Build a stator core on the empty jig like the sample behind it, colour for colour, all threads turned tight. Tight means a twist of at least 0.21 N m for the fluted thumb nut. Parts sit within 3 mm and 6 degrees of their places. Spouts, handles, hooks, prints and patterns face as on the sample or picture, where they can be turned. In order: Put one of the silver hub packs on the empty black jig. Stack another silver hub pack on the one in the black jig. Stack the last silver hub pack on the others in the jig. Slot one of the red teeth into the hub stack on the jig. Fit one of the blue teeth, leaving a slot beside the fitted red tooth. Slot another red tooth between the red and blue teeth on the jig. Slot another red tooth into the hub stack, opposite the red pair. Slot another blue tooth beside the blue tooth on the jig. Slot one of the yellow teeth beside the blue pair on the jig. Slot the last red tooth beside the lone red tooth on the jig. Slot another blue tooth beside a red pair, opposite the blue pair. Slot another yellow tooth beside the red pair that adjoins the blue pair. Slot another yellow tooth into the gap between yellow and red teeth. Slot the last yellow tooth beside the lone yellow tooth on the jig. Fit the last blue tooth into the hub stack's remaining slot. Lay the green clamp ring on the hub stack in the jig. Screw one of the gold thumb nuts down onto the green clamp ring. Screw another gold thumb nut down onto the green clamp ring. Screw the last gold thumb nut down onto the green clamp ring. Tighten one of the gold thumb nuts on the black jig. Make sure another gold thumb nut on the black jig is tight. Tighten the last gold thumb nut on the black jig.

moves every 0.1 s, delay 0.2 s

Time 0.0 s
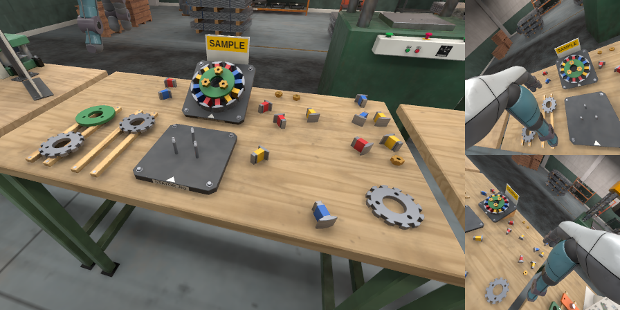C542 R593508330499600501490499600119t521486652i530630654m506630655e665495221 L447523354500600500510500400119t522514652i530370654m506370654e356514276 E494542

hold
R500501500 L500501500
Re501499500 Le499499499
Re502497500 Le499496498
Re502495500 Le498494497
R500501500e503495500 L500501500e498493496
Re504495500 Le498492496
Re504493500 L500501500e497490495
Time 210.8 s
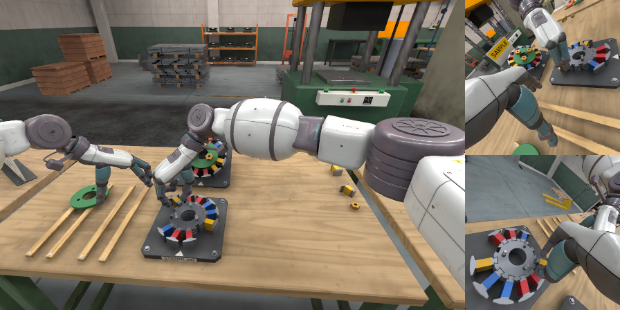C532 R458613370496600501412497452016t522532653i523582655m508555591e573550325 L418612377500600501419501441119t521514652i530372654m505370654e339538268 E504532

R517493505502500492500t499508499
R515502504501500493500t499507499
R508509499 L500501500
R503511497
R503511497
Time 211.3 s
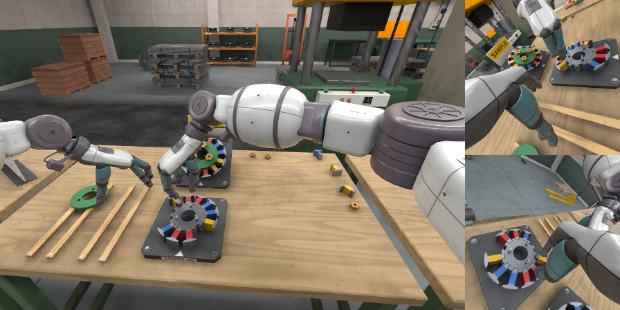C532 R464608372503600503412504452015t522532653i523582655m508554593e574544325 L418612377500600501419501441119t521514652i530372654m505370654e339539269 E504532

R503510497
R503513498
R503514499e503503499
R502514500
Ri500501501
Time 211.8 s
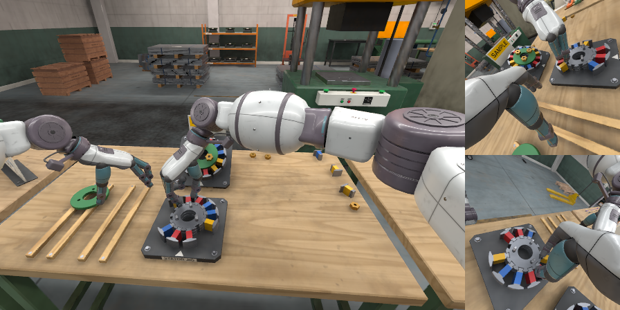C532 R465612371504600502412504452013t522534653i523581654m508554593e575546325 L417612378500600501419501441119t521514652i530372654m505370654e339539269 E504532

R501507500
hold
hold
R501507501
R501506501i500503501
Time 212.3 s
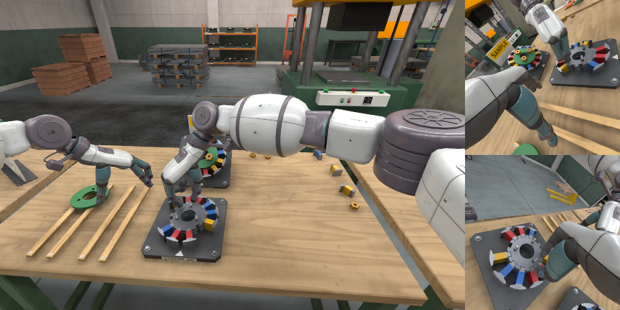C532 R465614370503600502412504452012t522534653i523580654m508554593e576547325 L417612377500600501419501441119t521514652i530372654m505370654e339539269 E504532

R501498501i499504501
R503489502501500499500
R515479507501502500500
R530475512501504500500i500499500e524484494
R548484518501506501500e535489491
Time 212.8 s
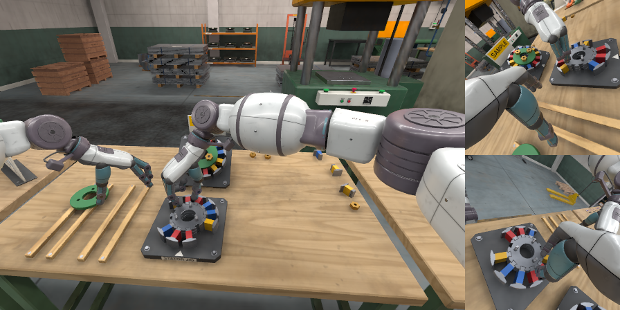C532 R465612370504600502412504452014t522534653i523583655m508554593e576546324 L417612377500600501419501441119t521514652i530372654m505370654e339539268 E504532

R558496522502507502500i500498499e543497487
R563505525502507502500e543505486
R563506525502507501500e540505485
R562505525501507501500e537506484
R562504524501508501500e534504484
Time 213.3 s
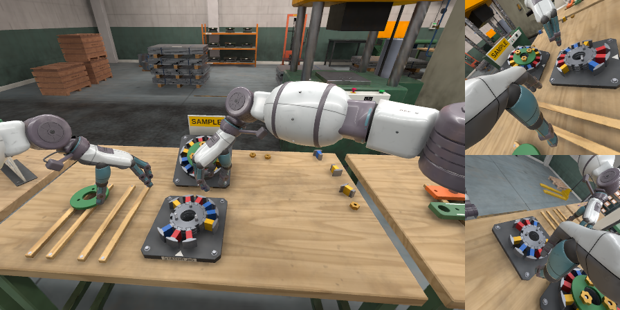C532 R488606380502600505408504461013t522534653i523581655m508554593e594542319 L417612377500600501419501441119t521514652i530372654m505370654e338539268 E504532

R562504524502508501500e531505485
R563505525502508501500e529504484
R563506524502507501500e525505486
R562504525502507501500e523503485
R562505524502507500500e518505489
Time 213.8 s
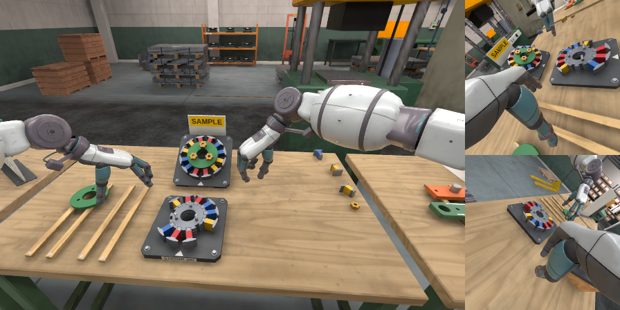C532 R520609392500600507404502474013t522534653i523581655m508554593e611545311 L417612377500600501419501441119t521514652i530372654m505370654e339539268 E504532

R562505525502508500500e516505489
R562504525503508500500e514504491
R562505524503508500500e511504493
R562505524502507500500e506505495
R561504524502507500500e502505498
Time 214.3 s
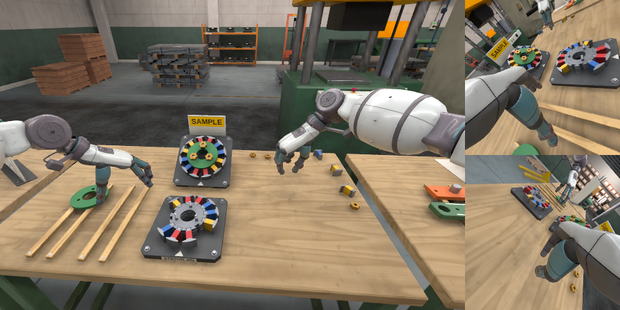C532 R552611405499599511401501487013t522534653i523581655m508554593e620548305 L417612377500600501419501441119t521514652i530372654m505370654e339539268 E504532

R561505525503507500500e499505501
R561505525503508500500e495504504
R559505524503508500500e490505508
R554504522502507500500e482505511
R541506516502505499500
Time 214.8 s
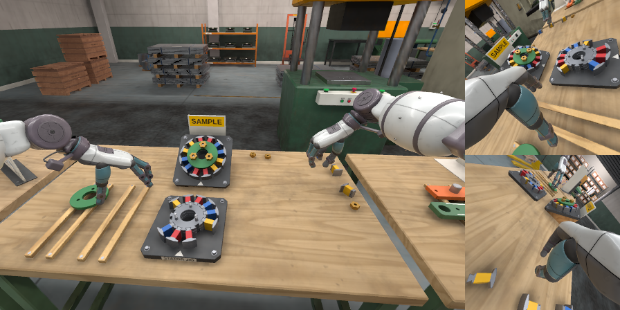C532 R584613417499599515400500500013t522534653i523581655m508554593e621550304 L417612377500600501419501441119t521514652i530372654m505370654e339539268 E504532

R525505511501503499500
R511504506
hold
hold
hold
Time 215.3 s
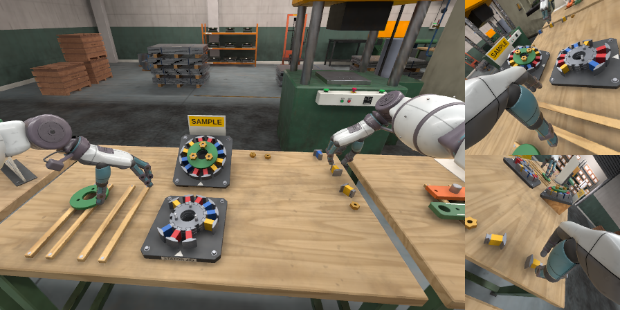C532 R603616424500599517400498507013t522534653i523581655m508554593e613553309 L417612377500600501419501441119t521514652i530372654m505370654e339539268 E504532

hold
R500500500
hold
hold
R499503501501499500500
R498507503
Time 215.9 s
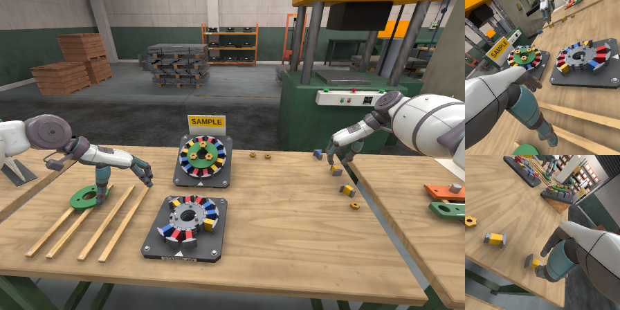C532 R603616425501599517400499507013t522534653i523581655m508554593e613553309 L417612377500600501419501441119t521514652i530372654m505370654e339539268 E504532

R498512503501499500500
R498514502500499500500
R500514500
R500511500
R501506500
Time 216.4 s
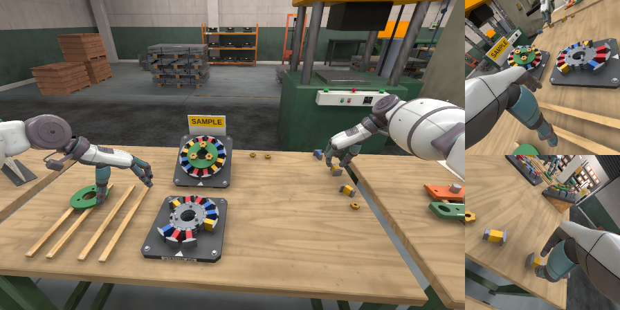C532 R602620425500598518400499506013t522534653i523581655m508554593e610555311 L417612377500600501419501441119t521514652i530372654m505370654e339539268 E504532

hold
R500500500
hold
Rt500501500i500499500
Rt500504500i501496500
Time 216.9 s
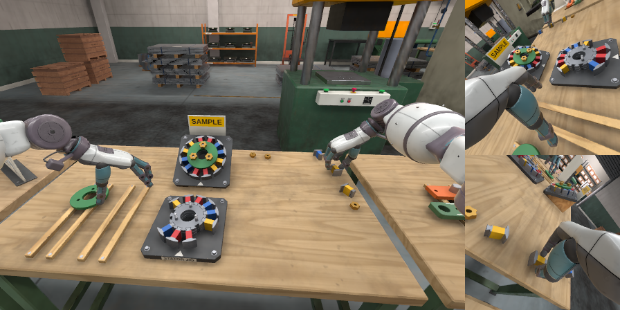C532 R602623426500598518400499506013t522534653i523581655m508554593e609557311 L417612377500600501419501441119t521514652i530372654m505370654e339539268 E504532

hold
Rt499504500i500496500
Rt500504500i500496500
Rt500504500i500496500
Rt500504500i500496500
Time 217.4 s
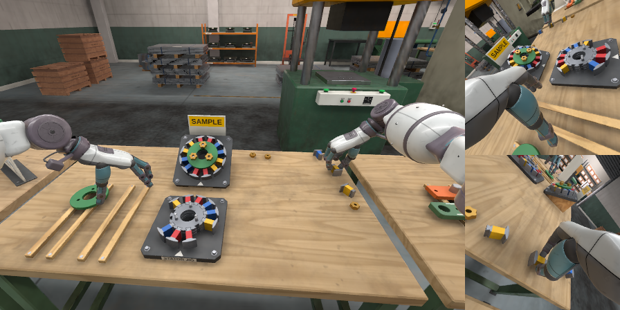C532 R602623425500598518400499506006t521539653i524577655m508554593e609557311 L417612377500600501419501441119t521514652i530372654m505370654e339539268 E504532

Rt500499500i501496500
Rt501506498i501494498m500500499
Rt502520493i503482493m500500497
Rt504533487i506471487m500499496
Rt504535485i506468485m500500496
Rm500500496
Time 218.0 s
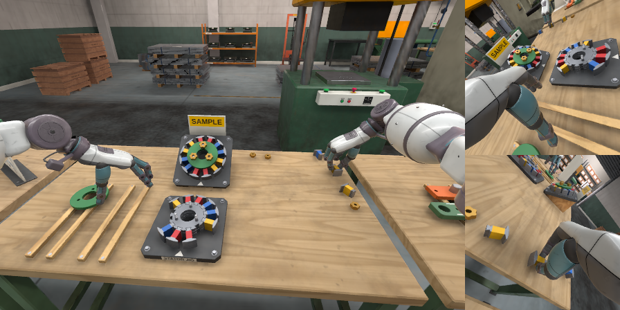C532 R602623425500598518400499506001t522542653i524572654m508554592e609557311 L417612377500600501419501441119t521514652i530372654m505370654e339539268 E504532

Ri506468484m500500496
Rm500500496
Rm500500496
hold
Ri505467484m500500496
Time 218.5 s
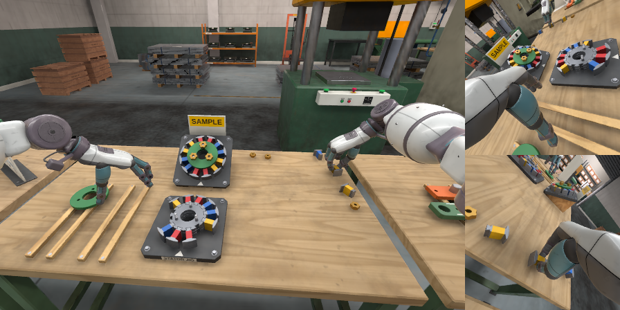C532 R602623425500598518400499506000t521544652i525572654m508554585e609557311 L417612377500600501419501441119t521514652i530372654m505370654e339539268 E504532

R500499500
R500492500
R498483499m500501498
R488473493500498500500e523483487
R475469483500496500500e535480480
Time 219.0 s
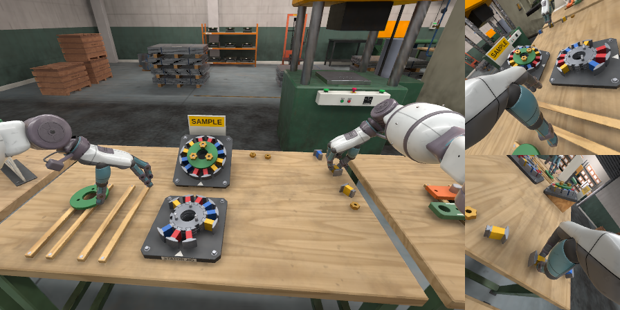C532 R602622425500598518400499506000t521544652i525572654m508554580e609557311 L417612377500600501419501441119t521514652i530372654m505370654e339539268 E504532

R460476473500494500500e539485475
R450486468500493500500e533491476
R445496465500492501500e526496481
R445496465500492501500t506533486m500501500e520496484
R445496465500492501500e514497489
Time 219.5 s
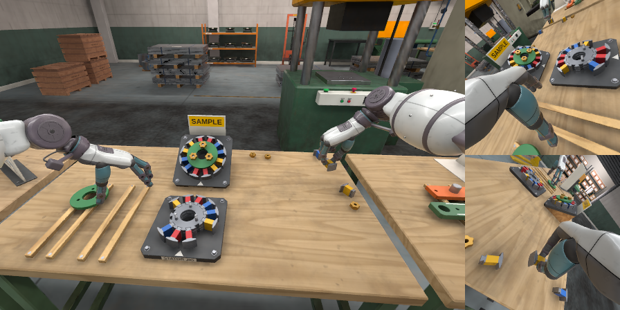C532 R587611417500598518400501499000t521544652i525572654m508555579e624550302 L417612377500600501419501441119t521514652i530372654m505370654e338539268 E504532

R445494465499492502500e509497492
R445495464499492502500e505497496
R445495465499492501500e502497498
R445495465500492501500e500497500
R445496465500492501500e497497503
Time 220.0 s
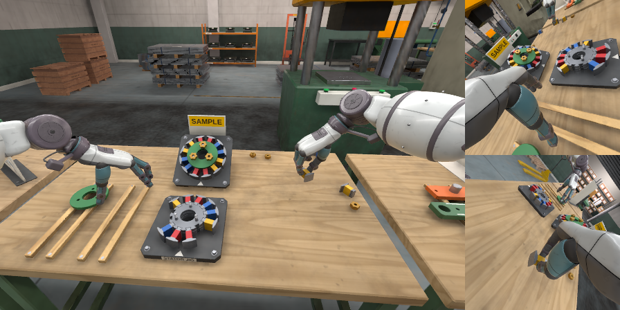C532 R560609399498598518401500485000t521544652i525572654m508556579e631547296 L417612377500600501419501441119t521514652i530372654m505370654e339539268 E504532

R445495465499492501500e494496505
R445495466499492501500e489497510
R445495466499492501500e488497510
R445496465500492500500e487497511
R445495465500492500500e485496512
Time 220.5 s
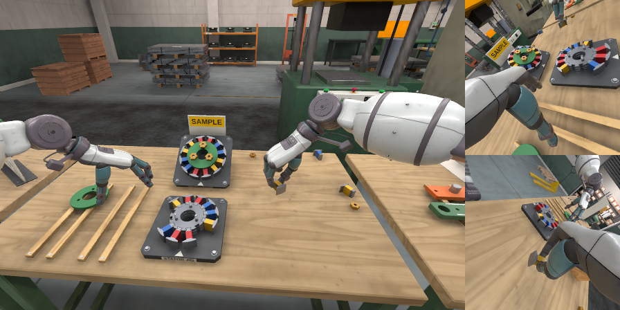C532 R532607381495598518404500472000t521544652i525572654m508556579e629545298 L417612377500600501419501441119t521514652i530372654m505370654e339539268 E504532

R445496465499492501500e480497515
R445493467499492501500e479495515
R446495466500492501500e475495517
R446496465500493500500e474497517
R448496467500493500500e472496517
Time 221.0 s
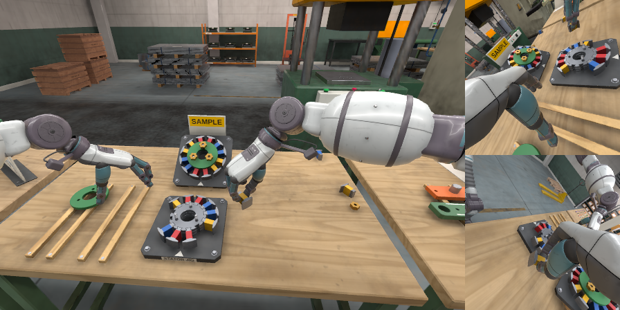C532 R504605364493598517409500459000t521544652i525572654m508556579e620543305 L417612377500600501419501441119t521514652i530372654m505370654e339538268 E504532

R455502471499494501500t507533486e474499515
R466509478500495501500
R481514488500497501500
R493515495
R500509500
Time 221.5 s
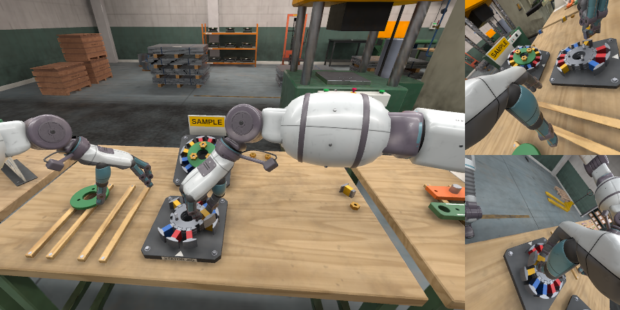C532 R480605348491598516414501449000t522544652i525572654m508556579e607541313 L418612377500600501419501441119t521514652i530372654m505370654e339539268 E504532

R501503500
R501500500
hold
hold
hold
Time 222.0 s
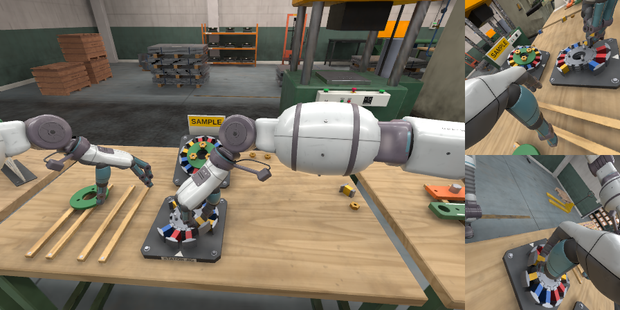C532 R478610347490598516415500448000t522544652i525572654m508556579e606544313 L417612377500600501419501441119t521514652i530372654m505370654e339539268 E504532

hold
R500500500499500500500
R500501500497500501500
R500503500496500502500
R501504501497501502500
R501504501
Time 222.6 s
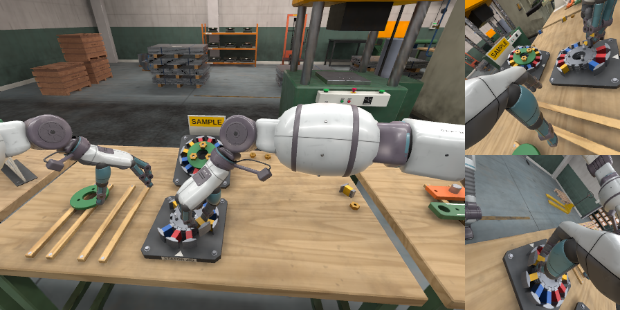C532 R478610347489599513415498448000t522544652i525572654m508556579e606545313 L417612377500600501419501441119t521514652i530372654m505370654e339539268 E504532

R500503500
R499504499
R500504500
R500503500
hold
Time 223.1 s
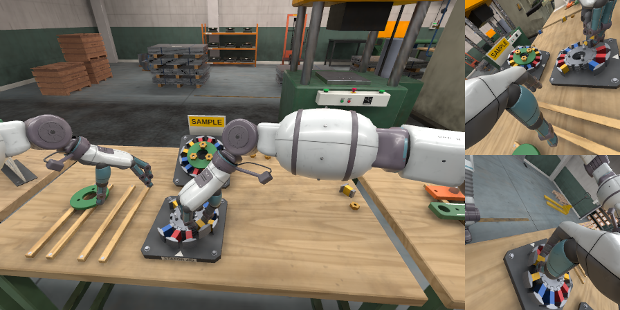C532 R478612347488599512414496449000t522544652i525572654m508556579e606548313 L417612377500600501419501441119t521514652i530372654m505370654e339539268 E504532

hold
hold
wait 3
R500502500499500500500
R500505500499500499500e496499502
R500507500e496500502
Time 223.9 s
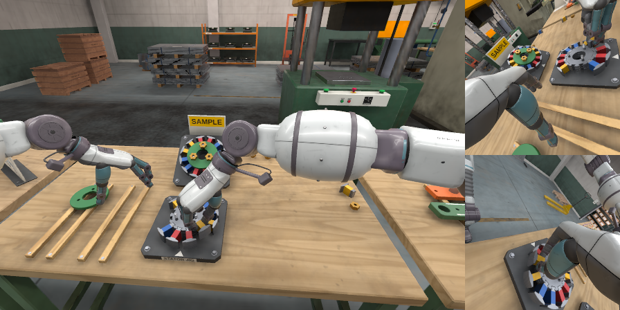C532 R478613347488599512414496449000t522544652i525572654m508556579e606549313 L417612377500600501419501441119t521514652i530372654m505370654e339539268 E504532

R499506501e498502501
R500504500499500500500e498502501
R500501500
hold
hold
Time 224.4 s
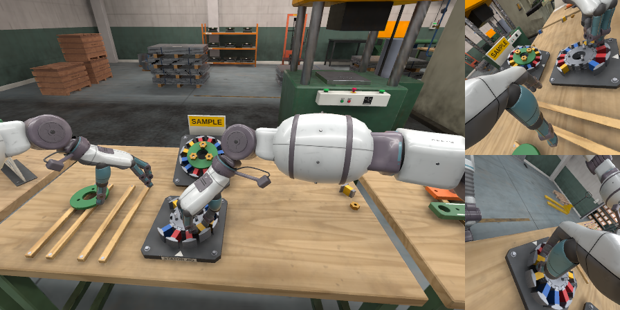C532 R478616347489599510414496449000t522544652i525572654m508556579e605549314 L417612377500600501419501441119t521514652i530372654m505370654e339539268 E504532

Rt506526490i504475489
Rt502509497i501491497
Rt500499500i499500500
Ri499500500
Rt500499500i500500499
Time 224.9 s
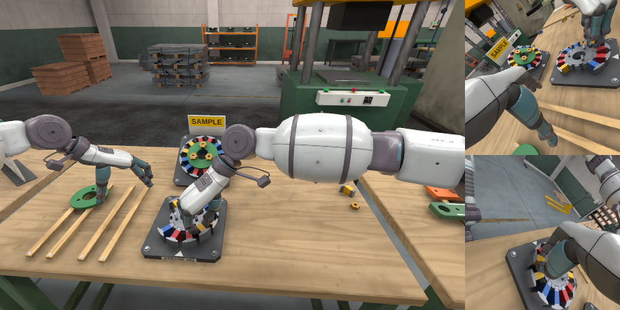C532 R478616347489599510414495449001t522543652i525573655m508556579e605549314 L417612377500600501419501441119t521514652i530372654m505370654e339539268 E504532

Ri500501500
Rt500498500i500503500
Rt500493500i499507500m500499503
Rt499491500i498509500m500499504
Rt499491501i498509500m500499509
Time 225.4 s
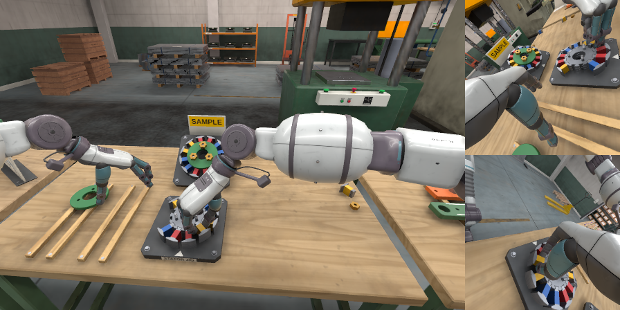C532 R478616347489599510414495449004t522541652i525575654m508556579e605549314 L417612377500600501419501441119t521514652i530372654m505370654e339539268 E504532

Rt498491501i498509501m500500505
R500498501i498509501m500500503
R500494501t498492502m500500503
R500486502t497492502i498508502
R500482502500500498500t498497501i499502501m500500503
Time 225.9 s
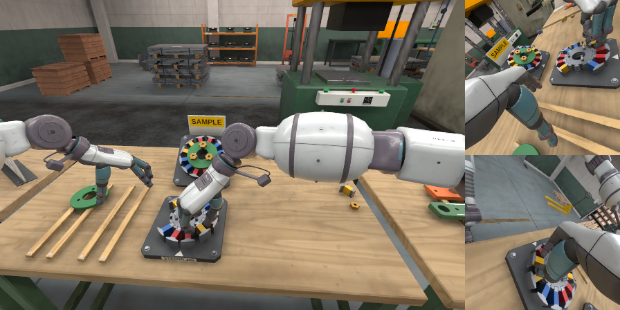C532 R478614347489599510414495449013t522535652i523582654m509555587e605549314 L417612377500600501419501441119t521514652i530372654m505370654e339539268 E504532

R504485506498500494500t500503500i500495500m500500503
R507493509495500491500t501505499i501494499e485484507
R508499511494500490500i501495499m500500503
R506501510495500491500t501503500
R502505507498500494500i500499500
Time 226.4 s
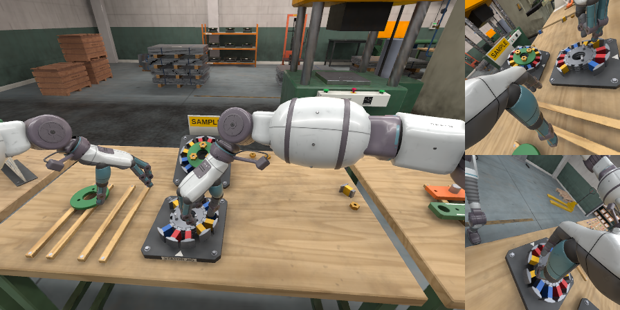C532 R480609350497600506414500449016t521532653i523583655m509554591e603544315 L417612377500600501419501441119t521514652i530372654m505370654e339539269 E504532

R499509505
R497512503500500499500
R497512503
R499514503
R499515503i499502501
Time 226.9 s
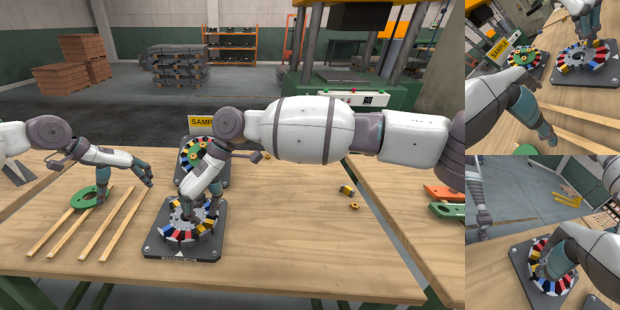C532 R480612353504600502414505448012t521535654i523581654m509554593e597543318 L417612378500600501419501441119t521514652i530372654m505370654e339539269 E504532

R500511503e498501501
hold
Ri499504501
R501508501
R501506501i499504501
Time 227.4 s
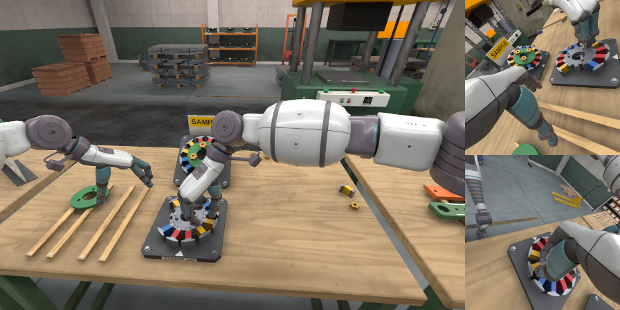C532 R480614353504600502414504449012t521534654i523580654m509554593e596544318 L417612378500600501419501441119t521514652i530372654m505370654e339539269 E504532

R501499501i499505501
R502490502501502499500
R511481504501510500500i499504501
R523477507500519500500i500499500e530480486
R537485511500528500500e543479478
R544496513500534501500i500497499e548482473
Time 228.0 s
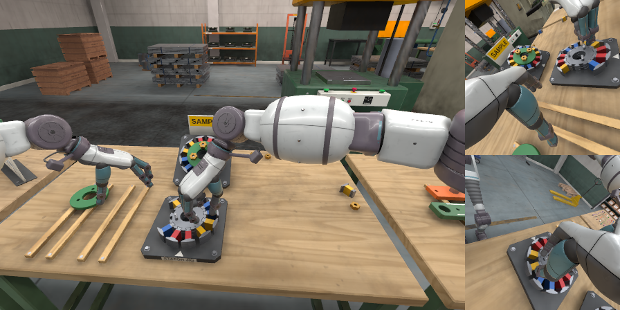C532 R482610353504600502412505453014t521534654i522584655m509554593e599542316 L418612377500600501419501441119t521514652i530372654m505370654e339538268 E504532

R547503515500537501500e548483470
R547504515500537501500i500499500e544482469
R546502515501537501500e539478469
R546503514501537501500e534476469
R546503514501537500500
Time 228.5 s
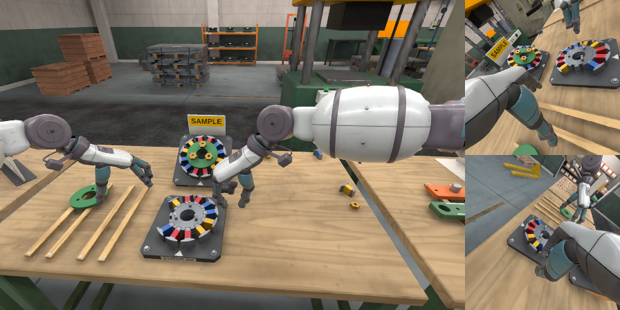C532 R502607360504600499400504509013t521534654i523582655m509554593e620531303 L417612377500600501419501441119t521514652i530372654m505370654e338538268 E504532

R546504514500537500500
R546503515500537500500
R546504515501537500500e517487479
R546504515501538499500e515492482
R546503515501538499500e513497485
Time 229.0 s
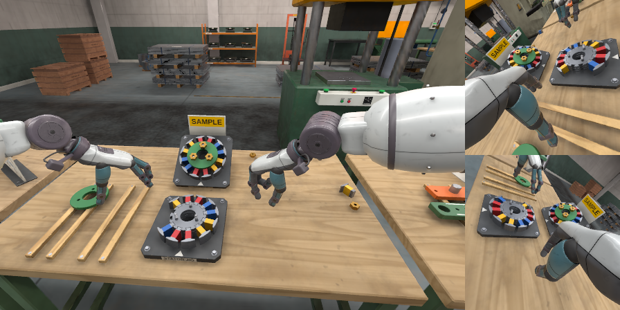C532 R526609367501600497426503568013t521534654i523582655m509554593e635522290 L417612377500600501419501441119t521514652i530372654m505370654e339539268 E504532

R547503515501538499500e511502488
R547503515501537498500e508504492
R547504515501537498500e505506496
R546503516501538498500e501503500
R546504516501538498500e498502503
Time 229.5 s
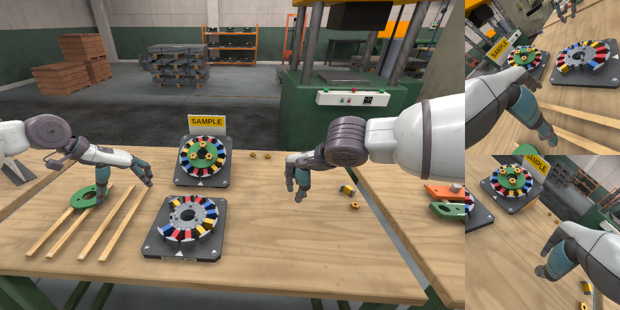C532 R549611375499600497483503599013t521534654i523582655m509554593e642521282 L417612377500600501419501441119t521514652i530372654m505370654e339539268 E504532

R546505515500538498500e495501506
R546504515500537498500e493503509
R546503515500538498500e491501511
R546503515500538497500e488501514
R546504515500537497500e487502515
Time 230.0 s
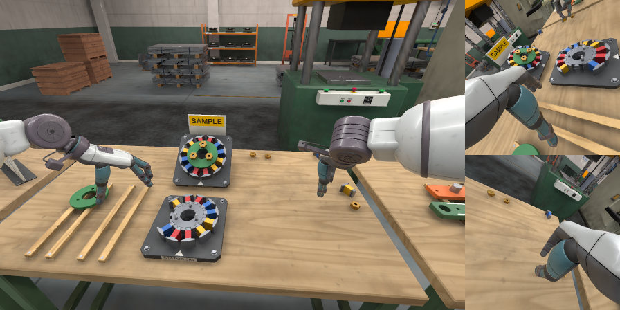C532 R573612382497600499547502588013t521534654i523582655m509554593e642522282 L417612377500600501419501441119t521514652i530372654m505370654e339538268 E504532

R544504515500536497500e487506516
R540503513500533498500e486504516
R530506509499525498500
R519506506499516498500
R508502504499508499500
